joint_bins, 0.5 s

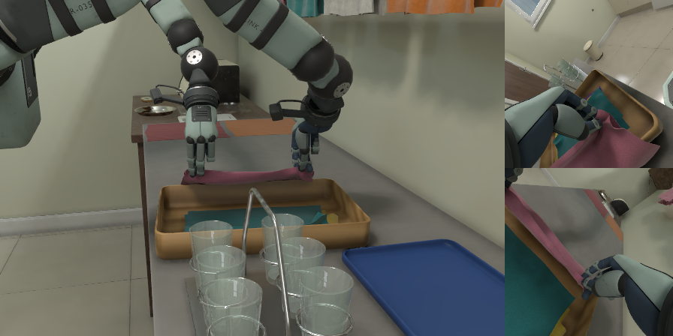R joints 118 13 11 71 -28 -42 -67, 583 -121 85, 0 -1 -100, 16 99 -1, 0, tips 14 47 101, 19 54 105, 4 27 98, -8 36 47. L joints 128 -1 38 104 -8 -20 -73, 393 -89 86, -1 0 -100, 17 99 0, 0, tips 13 -27 104, 20 -37 104, 5 -34 103, -8 -36 47. Torso joints 675. Base. Camera 245 -889 342, 29 91 -29, 95 -30 0

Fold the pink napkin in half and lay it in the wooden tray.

124 140 118 129 121 127 116 0 128 128 128 128 128 128 128 128 128 128 128 128 116 109 135 113 131 135 137 0 128 128 128 128 128 128 128 128 128 128 128 128 128 128 128 128
